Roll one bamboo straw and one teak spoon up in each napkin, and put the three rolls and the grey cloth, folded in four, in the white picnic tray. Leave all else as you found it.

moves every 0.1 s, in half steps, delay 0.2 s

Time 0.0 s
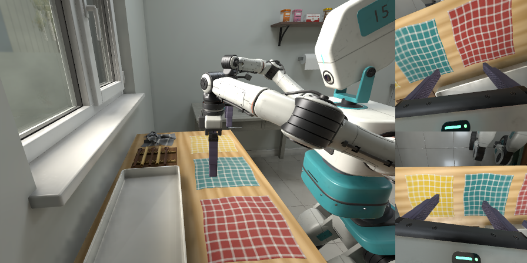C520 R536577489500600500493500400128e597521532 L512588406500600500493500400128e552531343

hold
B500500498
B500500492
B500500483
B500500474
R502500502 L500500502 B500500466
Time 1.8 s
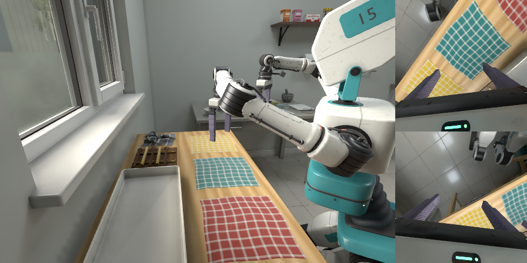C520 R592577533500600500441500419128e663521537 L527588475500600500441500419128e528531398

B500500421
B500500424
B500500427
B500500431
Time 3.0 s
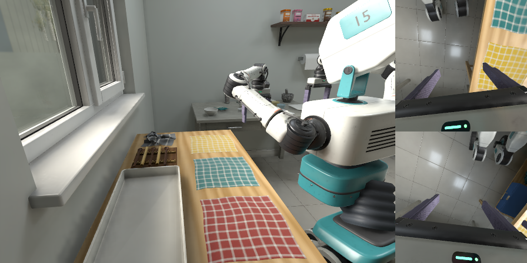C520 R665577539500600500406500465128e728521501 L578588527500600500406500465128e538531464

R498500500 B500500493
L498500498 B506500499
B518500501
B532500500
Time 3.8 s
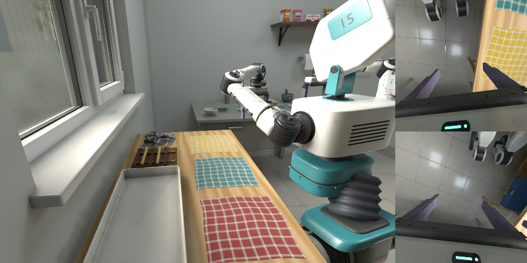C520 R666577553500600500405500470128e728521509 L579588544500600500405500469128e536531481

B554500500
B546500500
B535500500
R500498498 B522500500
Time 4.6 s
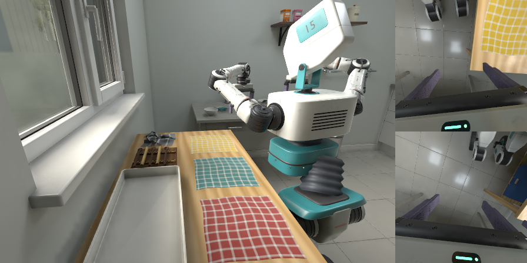C520 R655577585500600500405500469128e717521544 L568588576500600500405500469128e525531516

B500500527
L498500500 B501500534
R498500500 B501500541
B500500547
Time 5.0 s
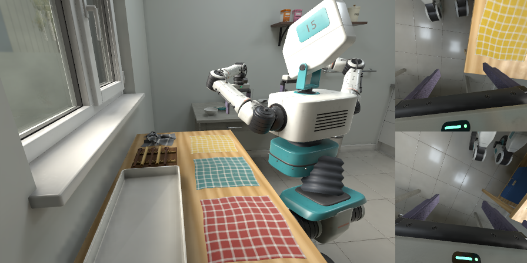C520 R647577586500600500407500463128e712521548 L561588571500600500407500463128e523531509

R498500500 B500500553
B500500559
L498500500 B500500564
B500500569
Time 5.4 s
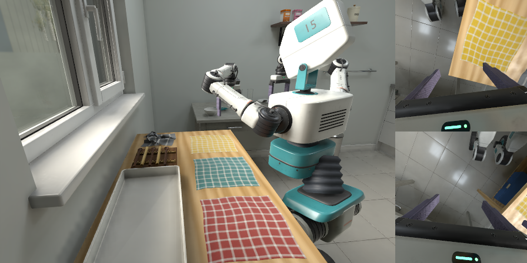C520 R630577588500600500413500451128e699521560 L547588562500600500413500451128e517531494

B500500573
R498500500 B500500576
B500500578
B500500579
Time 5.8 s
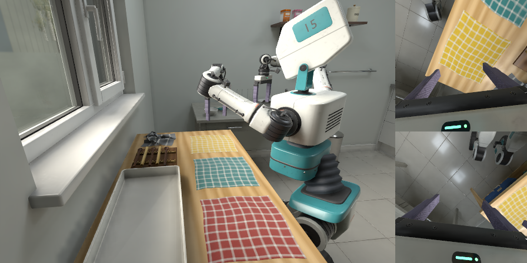C520 R603577586500600500425500434128e676521574 L527588544500600500425500434128e512531471

B500500581
B500500581
L500500498 B500500581
B500500580
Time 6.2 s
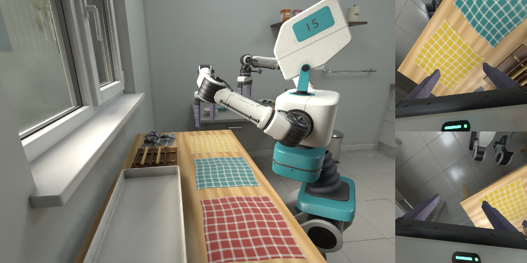C520 R569577576500600500446500416128e647521583 L508588514500600500446500416128e513531443

B500500578
B500500576
B500500573
B500500569
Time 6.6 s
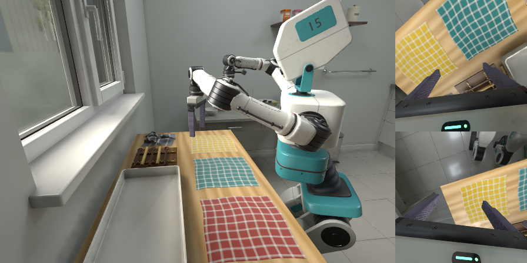C520 R543577559500600500468500405128e616521585 L499588484500600500468500405128e521531416

B500500564
L500500502 B500500559
B500500553
R502500502 B500500547
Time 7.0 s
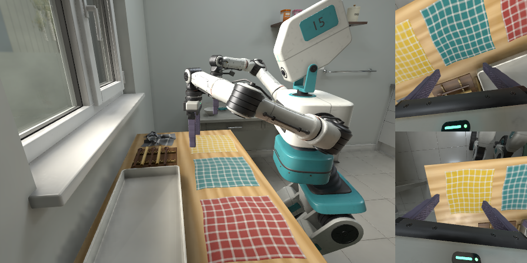C520 R526577542500600500486500401128e589521580 L497588460500600500487500401128e533531395

B500500541
B500500534
L500500502 B500500527
B500500520
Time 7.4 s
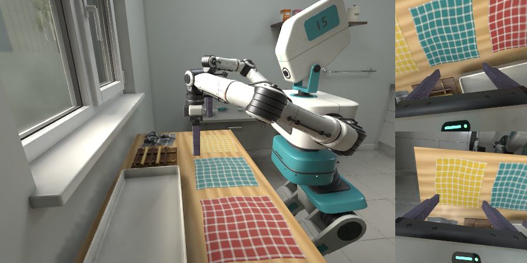C520 R515577527500600500501500400128e572521574 L498588441500600500502500400128e543531382

B500500512
R502500502 L500500502
hold
hold
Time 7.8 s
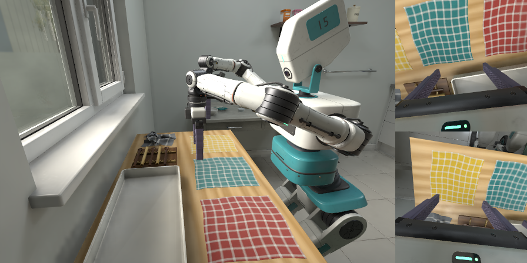C520 R511577520500600500508500400128e565521571 L500588433500600500508500400128e549531378

hold
hold
R492504495500506500496 L503500492502492500497
R483510488500514502490 L503502484502486500493
R480514482500520502500 L504502478502482500500
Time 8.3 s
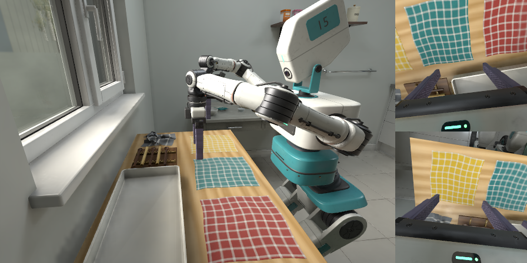C520 R511577520500600500508500400128e565521571 L499588434500600500508500400128e549531378

R478514482500522502489 L504502478504478500495
R474514481500522502500 L506502476504476500500
R470516479500524502492 L507502472504474498494
R470520477498528502500 L507502469506472499500
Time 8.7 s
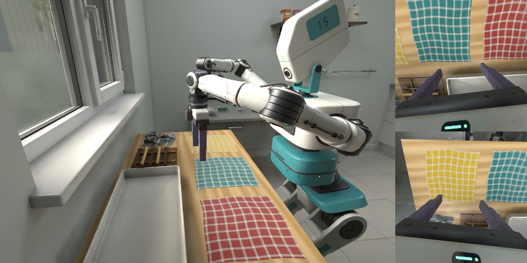C520 R507579517499600500494500400112e562521568 L500588430499600502522502402116e550532373

R468520477498530504492 L507502469506472499494
R466520475500530504500e482492472 L509502467504470498500
R464520473500530504491e481492468 L509504467504468498493
R462522472498532504500e479498468 L507504465506468497500
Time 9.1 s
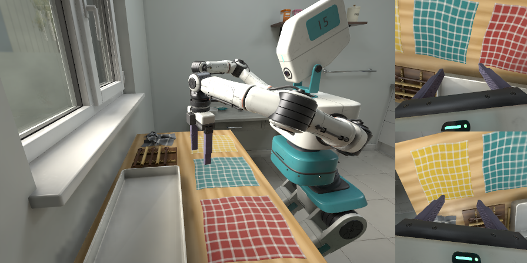C520 R500584512497600500474499404096e558520563 L502589423499600506542506409104e554532365

R462522472498534504491 L507504463506466497494
R462522472498534504500 L507502463506466497500
R462522472498534504491 L509502463506466497493
R460522472496534504500 L509504463506464497500
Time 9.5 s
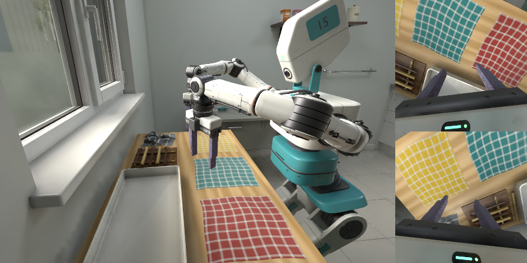C520 R492588506495600500451497413078e553519555 L504590415499599510563508423091e558534357

R461522470496534504492 L509504463507466495493e527500470
R463522470498534504500 L509502463505466494500
R462522472498534504491 L507502463505466494494
R462524472496532504500 L507504463507468495500
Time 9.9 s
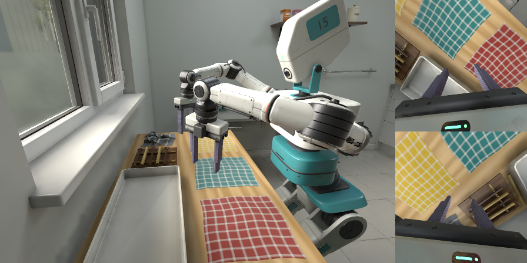C520 R485593500493600499432495427061e547521547 L506590408498599514580510441077e564535349

R462522474496532504492 L507504465507468495494
R464520475498530504500e480524474 L509502467505468494500
R466520475498528504493e478530476 L509502467505470494495
R468520477496528504500e480526474 L507504469505472494500
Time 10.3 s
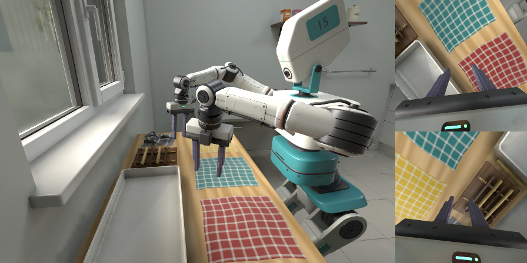C520 R475598494491600499414491450044e542524539 L507591399498598519594508467065e570536343

R470518477496526504495 L507504470505474494496
R474514480496524504500 L507502472505476494500
R476514482498522502495 L506502474505478494496
R477514484498520502500 L504500478504480496500
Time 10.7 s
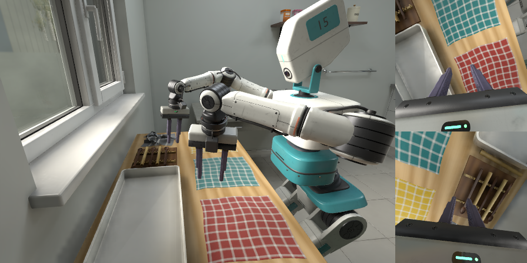C520 R469602489489599499406489468032e537530532 L509592392498598522599505486056e575538339

R479512484498518502497 L504500482502484496500
R483508488498514502500 L503502486502486496500
R487508493498510502500 L503502488502488496500
R492504495500506502500 L503500492
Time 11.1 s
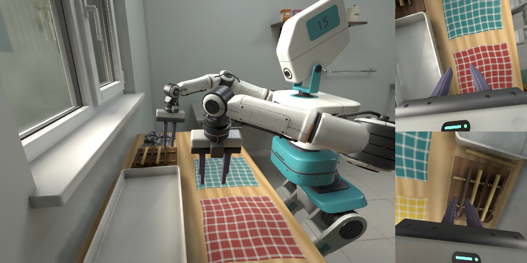C520 R463605484487599499402487485024e535534526 L510592387497597525600502504052e578540336

hold
hold
hold
hold
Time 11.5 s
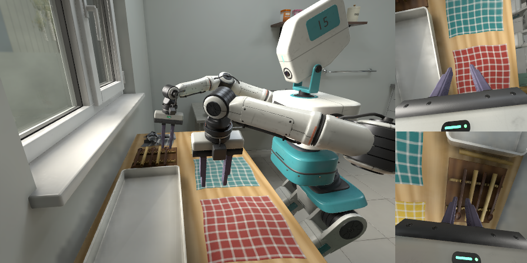C520 R461607483486599499401486491024e534535524 L511592385498597526600500509052e579540335

R498508500
R498516500
R498522500
R496522500
R496522500
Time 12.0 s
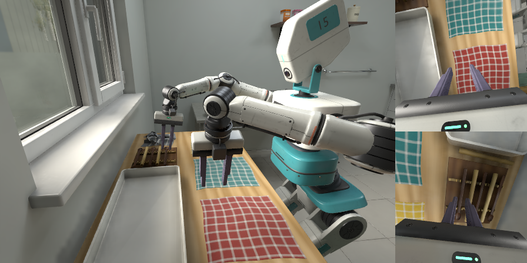C520 R461608483486599499401486490024e534536524 L511592385498597526600500509052e579540335

R498522500
R498520500
R498518500
R498516500
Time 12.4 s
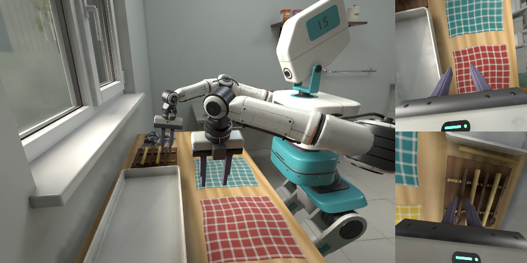C520 R460613483486599499401486490024e533538524 L511592385498597526600500509052e579540335

R498514500
R498512500
R498510500
hold
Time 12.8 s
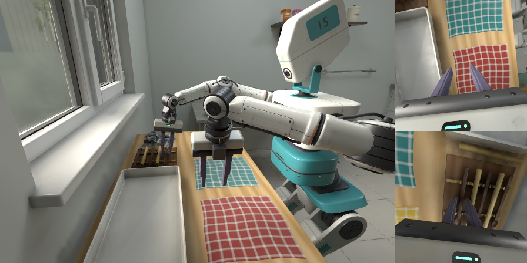C520 R460617483486599499401486490024e532540523 L511592385498597526600500509052e579540335

hold
hold
R500500500498500500497
hold
R500500500500500500500
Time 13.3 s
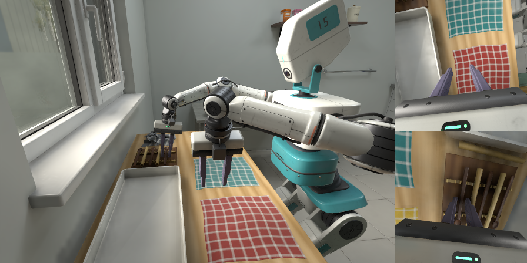C520 R460618483486599499401486490024e532541523 L511592385498597526600500509052e579540335

hold
hold
hold
R500500500500500500497
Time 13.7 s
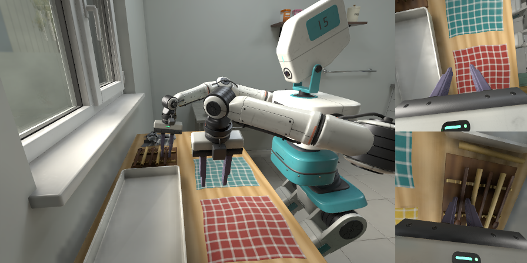C520 R460618483486599499401486490024e532541524 L511592385498597526600500509052e579540335

hold
R500500500500500500497
hold
R500500500500500500497
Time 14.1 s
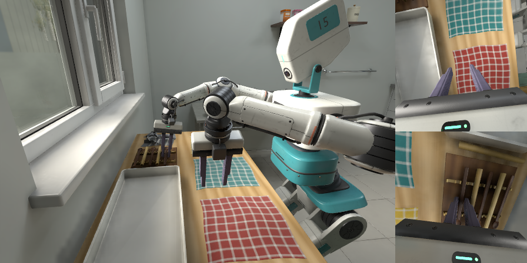C520 R460618483486599499401486490018e532541524 L511592385498597526600500509052e579540335

hold
R500500500500500500497
hold
hold
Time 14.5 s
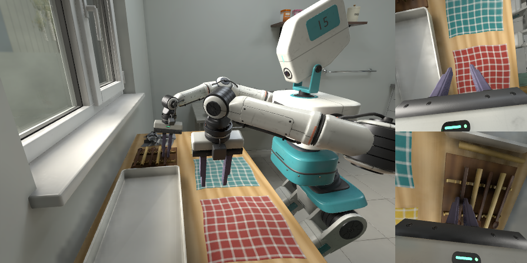C520 R460618483486599499401486490012e532541524 L511592385498597526600500509052e579540335

hold
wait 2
R500490500
R502480500
R502472500
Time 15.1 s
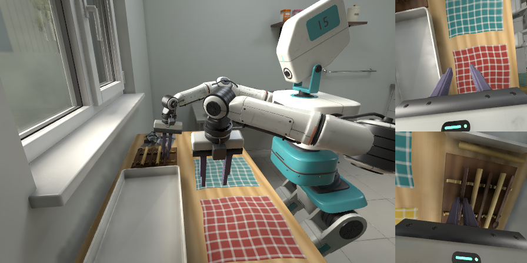C520 R460618483486599499401486490011e532541524 L511592385498597526600500509052e579540335

R504472500
R504474500
R506474501
R518478498
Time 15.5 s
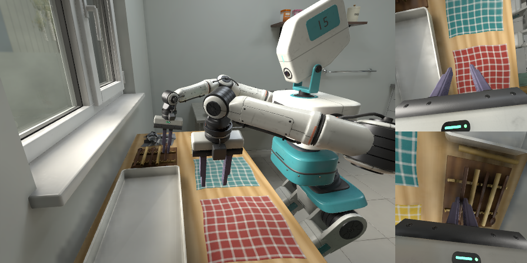C520 R460613483486599499401486490011e533538524 L511592385498597526600500509052e579540335

R535482493500500498500
R553484489500500496500e516464522
R570486484501500494500e520460524
R578490481501500492500e520464522
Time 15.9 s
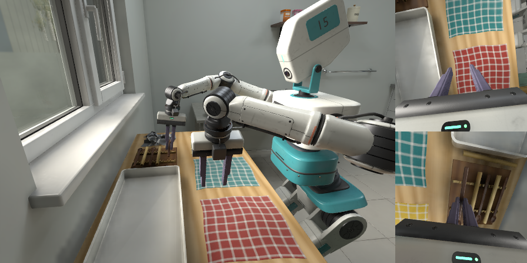C520 R466607482487599499401487491011e535534526 L511592385498597526600500509052e579540335

R576494479501500492500e518470518
R573500473501500494500e515474507
R574504465501500494500
R576508455501500492500
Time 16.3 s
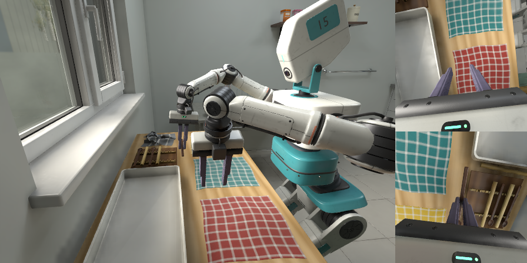C520 R480606478491600499401491490011e539526531 L511592385498597526600500509052e579540335

R577510445501500492500
R578514441501500494500
R576516439499500494500
R569518444499500494500
